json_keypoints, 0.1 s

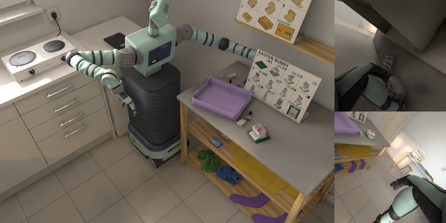R 378 -419 212, 0 0 -100, 99 17 0, 81, tips 13 -10 103, 18 89 104, 3 90 105. L 632 576 16, -2 34 -94, -100 -6 0, 54, tips 13 -5 105, 17 -74 106, 4 -69 106. Base. Camera 1427 -944 1298, -57 43 -70, 63 77 -5
{"right": {"points": [378.6, -419.1, 332.3, 328.9, -427.8, 212.4, 428.0, -410.5, 212.2], "thumb": [12.7, -10.5, 103.3], "index": [17.8, 89.1, 104.2], "middle": [3.4, 89.7, 105.2]}, "left": {"points": [634.6, 535.2, 128.6, 595.5, 574.1, 15.9, 668.9, 578.5, 15.9], "thumb": [13.1, -5.3, 104.9], "index": [17.5, -73.7, 105.8], "middle": [3.6, -69.2, 105.6]}, "base": [0.0, 0.0, 0.000]}

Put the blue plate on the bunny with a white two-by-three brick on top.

{"right": {"points": [378.5, -419.2, 332.3, 328.8, -427.8, 212.4, 427.9, -410.5, 212.3], "thumb": [12.6, -10.3, 103.3], "index": [17.8, 89.0, 104.3], "middle": [3.4, 89.6, 105.3]}, "left": {"points": [634.7, 535.2, 128.5, 598.2, 574.3, 15.8, 666.5, 578.3, 15.8], "thumb": [13.1, -7.3, 104.9], "index": [17.5, -71.9, 105.8], "middle": [3.6, -64.2, 105.6]}}
